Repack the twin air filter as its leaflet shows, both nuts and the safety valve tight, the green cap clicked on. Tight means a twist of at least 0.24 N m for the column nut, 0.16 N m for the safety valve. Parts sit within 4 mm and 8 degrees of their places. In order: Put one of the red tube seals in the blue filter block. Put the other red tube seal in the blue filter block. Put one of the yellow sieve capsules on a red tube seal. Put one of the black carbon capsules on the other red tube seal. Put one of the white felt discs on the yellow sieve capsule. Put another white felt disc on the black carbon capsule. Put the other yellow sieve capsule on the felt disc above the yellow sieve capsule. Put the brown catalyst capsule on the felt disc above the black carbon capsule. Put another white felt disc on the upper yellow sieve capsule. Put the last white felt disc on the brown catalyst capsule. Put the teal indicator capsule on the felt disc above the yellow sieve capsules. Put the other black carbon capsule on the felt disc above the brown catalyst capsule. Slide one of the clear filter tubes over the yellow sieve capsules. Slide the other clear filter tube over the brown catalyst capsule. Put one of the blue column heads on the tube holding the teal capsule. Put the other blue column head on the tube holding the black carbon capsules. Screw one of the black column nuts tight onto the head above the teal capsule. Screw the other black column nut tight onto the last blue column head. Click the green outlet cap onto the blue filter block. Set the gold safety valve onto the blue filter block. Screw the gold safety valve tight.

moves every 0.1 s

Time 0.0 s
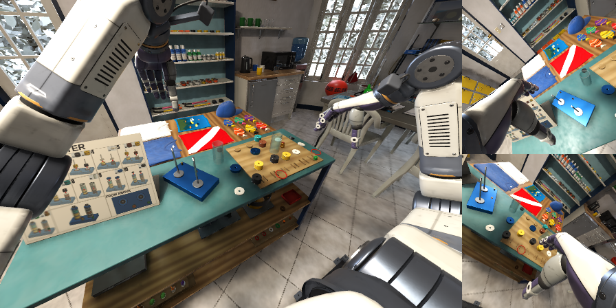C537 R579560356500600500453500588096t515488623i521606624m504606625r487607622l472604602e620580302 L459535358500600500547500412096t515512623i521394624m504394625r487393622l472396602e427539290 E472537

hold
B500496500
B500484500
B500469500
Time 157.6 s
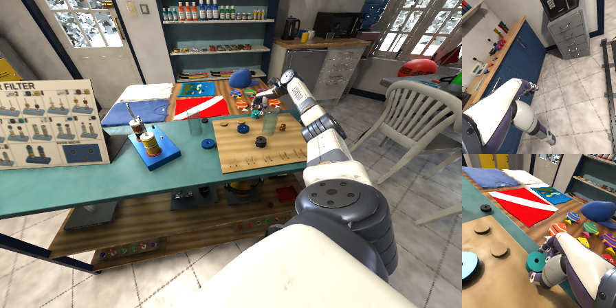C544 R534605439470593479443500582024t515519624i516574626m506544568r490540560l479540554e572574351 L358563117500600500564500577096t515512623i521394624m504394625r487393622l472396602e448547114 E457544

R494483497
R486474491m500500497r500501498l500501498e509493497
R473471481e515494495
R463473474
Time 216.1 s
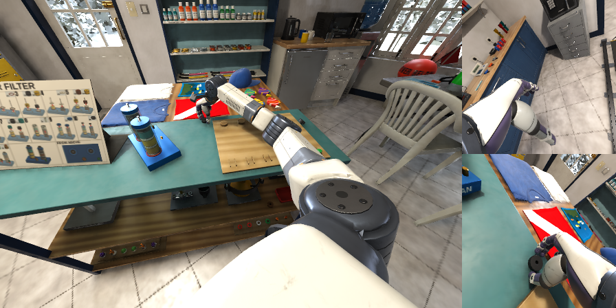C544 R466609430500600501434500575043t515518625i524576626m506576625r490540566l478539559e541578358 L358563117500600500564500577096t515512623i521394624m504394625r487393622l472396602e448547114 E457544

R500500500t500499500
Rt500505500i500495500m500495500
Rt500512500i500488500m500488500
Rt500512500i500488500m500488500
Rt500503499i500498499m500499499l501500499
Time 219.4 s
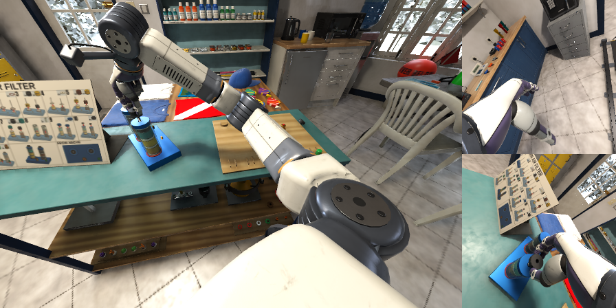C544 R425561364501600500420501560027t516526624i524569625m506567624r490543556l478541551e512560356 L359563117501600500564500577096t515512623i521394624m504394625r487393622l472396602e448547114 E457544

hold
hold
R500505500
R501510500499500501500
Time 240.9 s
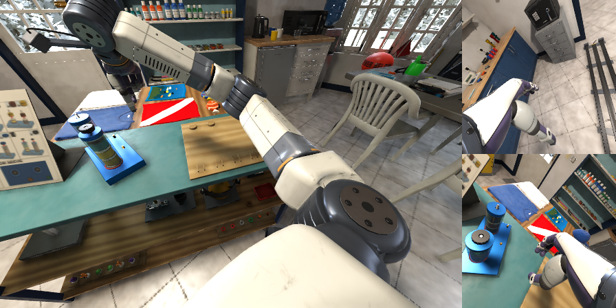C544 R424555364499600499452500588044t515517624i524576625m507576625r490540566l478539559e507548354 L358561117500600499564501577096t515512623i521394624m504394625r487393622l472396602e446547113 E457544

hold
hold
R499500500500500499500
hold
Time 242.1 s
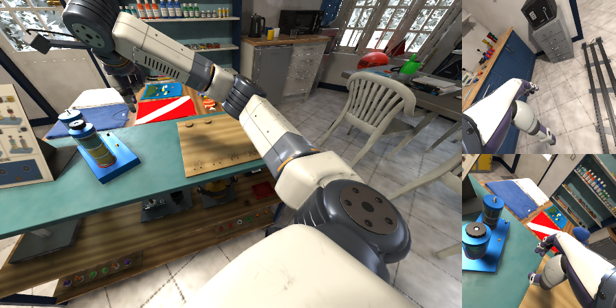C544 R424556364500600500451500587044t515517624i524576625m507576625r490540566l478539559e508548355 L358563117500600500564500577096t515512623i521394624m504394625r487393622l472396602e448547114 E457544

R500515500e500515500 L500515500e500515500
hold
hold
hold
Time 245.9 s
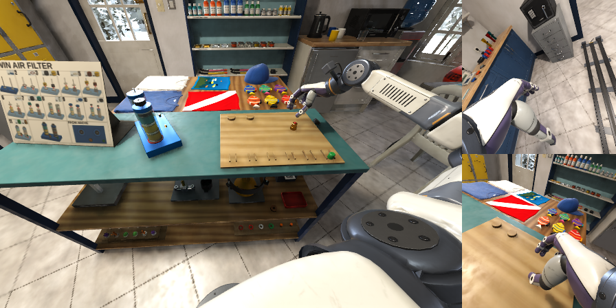C544 R565579398459591497476493597044t515517624i524576625m507576625r490540566l478539559e624552302 L332562160500600500582500557096t515512623i521394624m504394625r487393622l472396602e417547133 E473544

R554513510500500507500
R554513510499500506500
R554513510499500506500
R553513509499499506500
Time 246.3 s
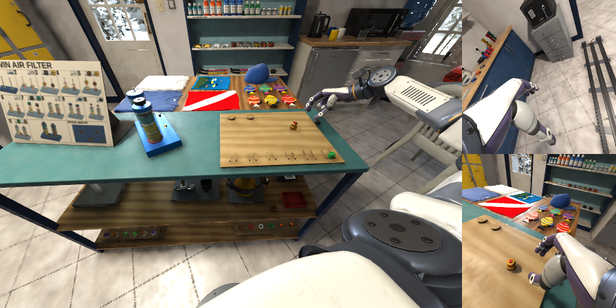C544 R590584403449586496477491597044t515517624i524576625m507576625r490540566l478539559e625551300 L332562160500600500582500557096t515512623i521394624m504394625r487393622l472396602e417547133 E473544

R550513509500499506500
R540510507500500505500
R527507505500500503500
R513504502
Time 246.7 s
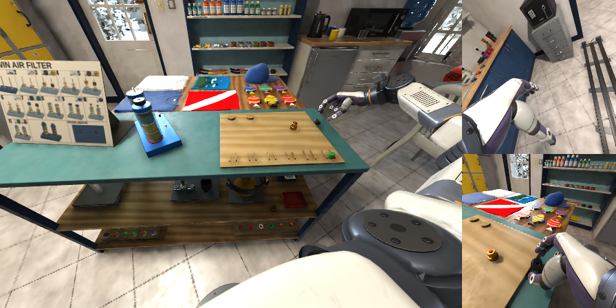C544 R604588405443582496477489597044t515517624i524576625m507576625r490540566l478539559e622555305 L332562160500600500582500557096t515512623i521394624m504394625r487393622l472396602e417547133 E473544

hold
hold
R500500500
R501500500
hold
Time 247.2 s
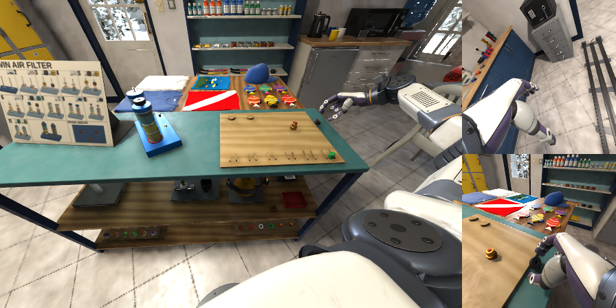C544 R605588405444583496477489597044t515517624i524576625m507576625r490540566l478539559e622555305 L332562160500600500582500557096t515512623i521394624m504394625r487393622l472396602e417547133 E473544

R498504504
R494512510
R492517513500500499500
R493519512
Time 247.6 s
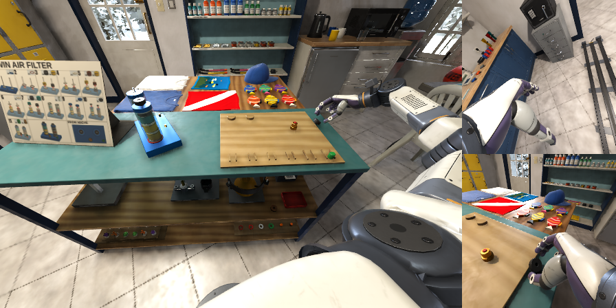C544 R603593409444583495477490597044t515517624i524576625m507576625r490540566l478539559e620557308 L332562160500600500582500557096t515512623i521394624m504394625r487393622l472396602e417547133 E473544

R496517508
R498515503
R499511501
hold
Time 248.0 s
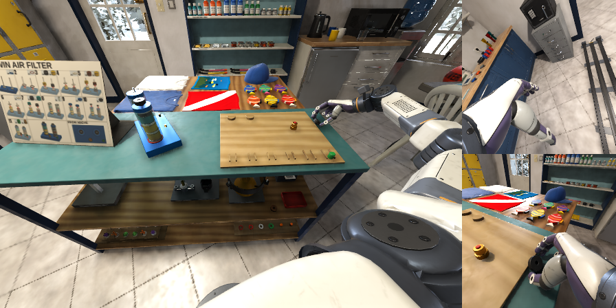C544 R602598410444583495477490597044t515517624i524576625m507576625r490540566l478539559e619560311 L332562160500600500582500557096t515512623i521394624m504394625r487393622l472396602e417547133 E473544

hold
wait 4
R500499501
hold
hold
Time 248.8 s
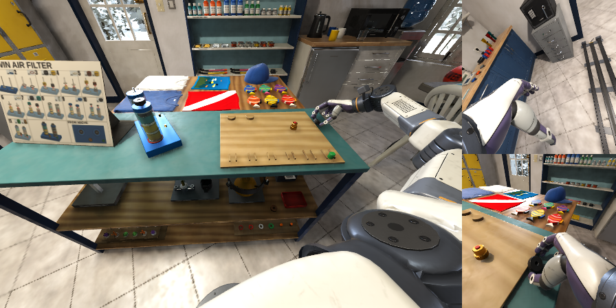C544 R602598411444583496477490597044t515517624i524576625m507576625r490540566l478539559e619560311 L332562160500600500582500557096t515512623i521394624m504394625r487393622l472396602e417547133 E473544

hold
Rt500512500i500488500m500488500
hold
Rt500511500i500490500m500493500
Rt500503499i500500499m499500499
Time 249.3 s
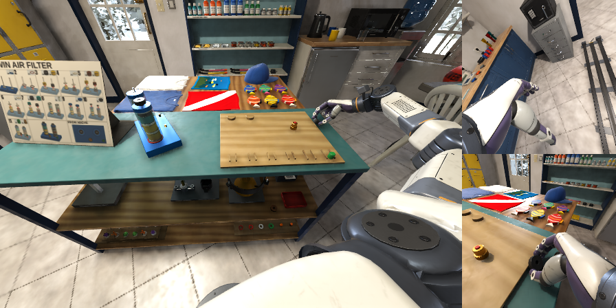C544 R602598411444583496477490597028t515524625i524568626m507568626r490540566l478539559e619560311 L332562160500600500582500557096t515512623i521394624m504394625r487393622l472396602e417547133 E473544

Rt501509498i499498499m499498498r500501498l501500498
Rt501513496i499495498m500495497r500500497
Rm500494498r500500497l501500497
Rt501513497i499492498m500493498r500500497
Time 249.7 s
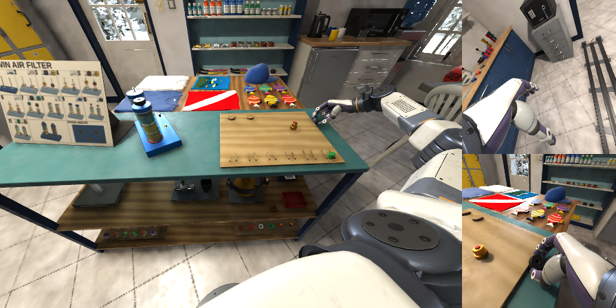C544 R602598411444583496477490597027t515526624i524568625m506568625r490540563l479539557e619560311 L332562160500600500582500557096t515512623i521394624m504394625r487393622l472396602e417547133 E473544

Rr500500497l501500498
Rr500500497l500500498
R500495500r500500497l500500498
R500485500
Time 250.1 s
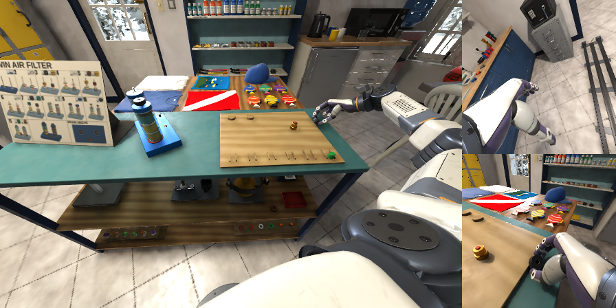C544 R602597411444583495477490597027t515526624i524568625m506568625r490540559l479539554e619560311 L332562160500600500582500557096t515512623i521394624m504394625r487393622l472396602e417547133 E473544

R500471500r500501498l500501498
R500459500
R500458500
R500467500r499501498l500501499
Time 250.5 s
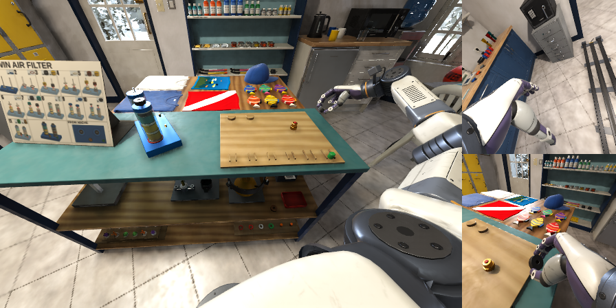C544 R602582411444583496477489597027t515526624i524568625m506568625r490541558l479540552e618558312 L332562160500600500582500557096t515512623i521394624m504394625r487393622l472396602e417547133 E473544

R500480500
hold
R500498500r500502499l500501499
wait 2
B502503500
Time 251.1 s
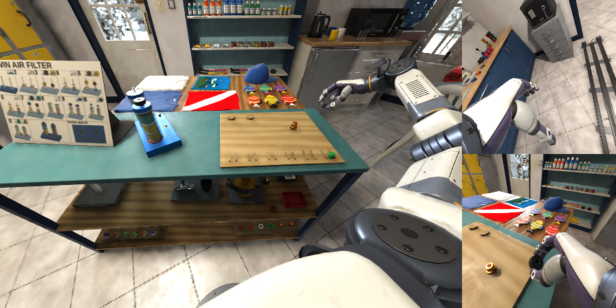C544 R602578411444583496477490597027t515526624i524568625m506568625r490543556l478542551e617558313 L332562160500600500582500557096t515512623i521394624m504394625r487393622l472396602e417547133 E473544

B506513500
B512527500
B517539500
B521547500
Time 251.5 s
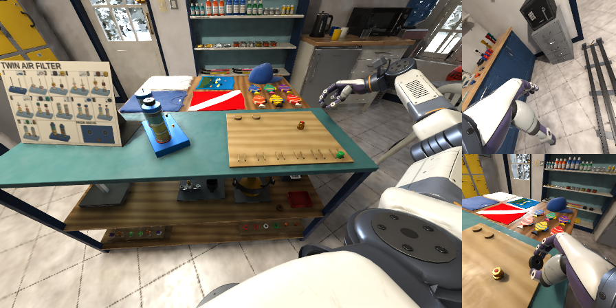C544 R602579411444583495477490597027t515526624i524568625m506568625r490543556l478542551e617558313 L332562160500600500582500557096t515512623i521394624m504394625r487393622l472396602e416547133 E473544

B524552500
B523553500
B521548500
B519540500
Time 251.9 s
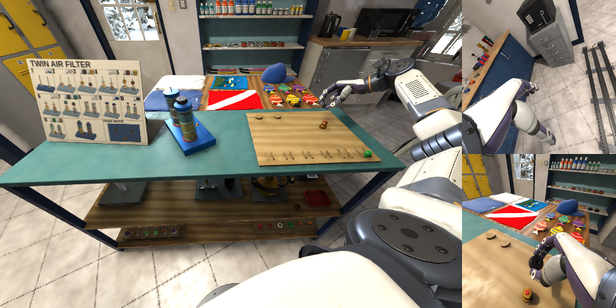C544 R602578411445583496477490597027t515526624i524568625m506568625r490543556l478542551e618558313 L332562161501600500582500557096t515512623i521394624m504394625r487393622l472396602e417547133 E473544

B513529500
B507517500
hold
hold
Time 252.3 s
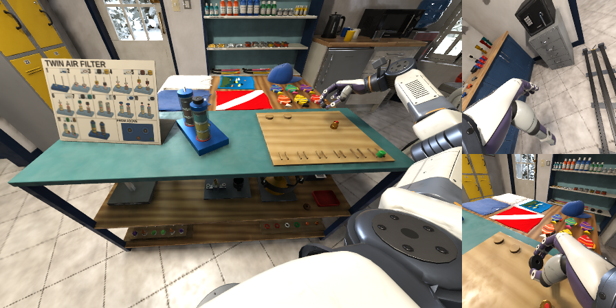C544 R602578411445583496477490597027t515526624i524568625m506568625r490543556l478542551e618558313 L332563161501600500583500556096t515512623i521394624m504394625r487393622l472396602e417547133 E473544

hold
hold
hold
hold
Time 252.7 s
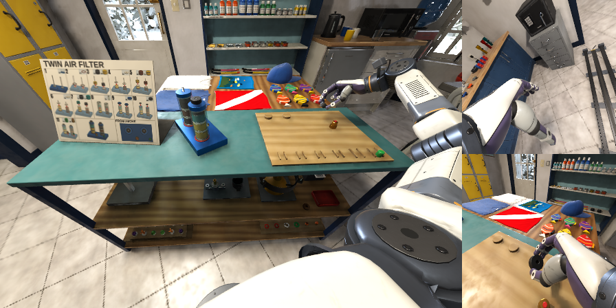C544 R602578411444583496477490597027t515526624i524568625m506568625r490543556l478542551e618558313 L332562160500600500582500557096t515512623i521394624m504394625r487393622l472396602e417547133 E473544

hold
hold
hold
hold
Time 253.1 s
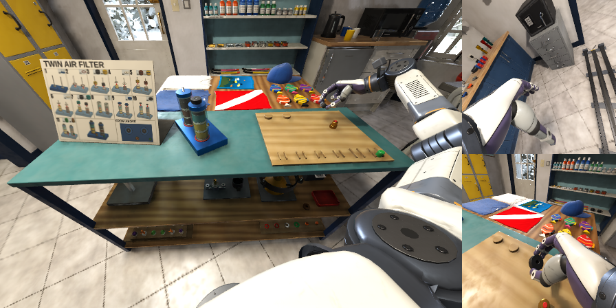C544 R602578411444583496477490597027t515526624i524568625m506568625r490543556l478542551e617558313 L332562160500600500582500557096t515512623i521394624m504394625r487393622l472396602e417547133 E473544

E494500
E473500
E447500
E432500
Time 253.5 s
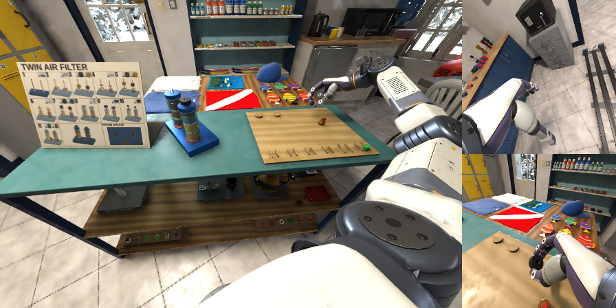C544 R585578419445583490468490594027t515526624i524568625m506568625r490543556l478542551e609558323 L340562145500600500577500564096t515512623i521394624m504394625r487393622l472396602e426547126 E468544

E438500
hold
hold
hold
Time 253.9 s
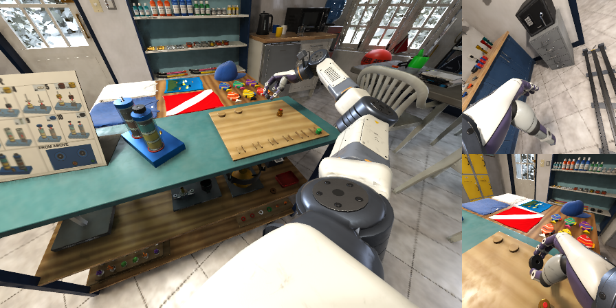C544 R544578433448583479449490585027t515526624i524568625m506568625r490543556l478542551e588558344 L362562113500600500562500579096t515512623i521394624m504394625r487393622l472396602e450547113 E456544

hold
hold
Rm500494499
hold
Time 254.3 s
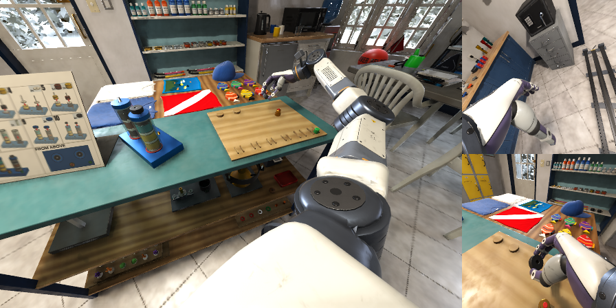C544 R543578433448583479448490585027t515526624i524568625m506568625r490543556l478542551e588558345 L362562113500600500561500579096t515512623i521394624m504394625r487393622l472396602e451547112 E455544

R496499499
R487497495501500498500
R475494489501500497500
R462490484502500495500
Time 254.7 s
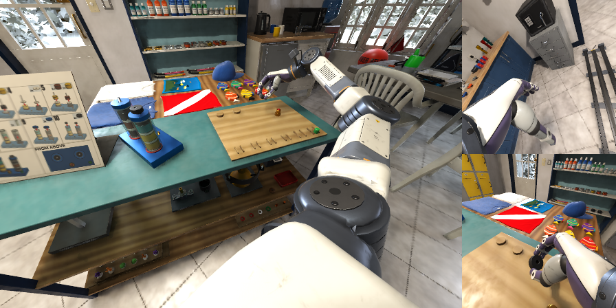C544 R536577430451585480448490585027t515526624i524568625m506568625r490543556l478542551e589557343 L362562113500600500561500579096t515512623i521394624m504394625r487393622l472396602e451547112 E455544

R453487480502500495500
R448486479502500494500
R449486479502500494500
R448486479503500494500
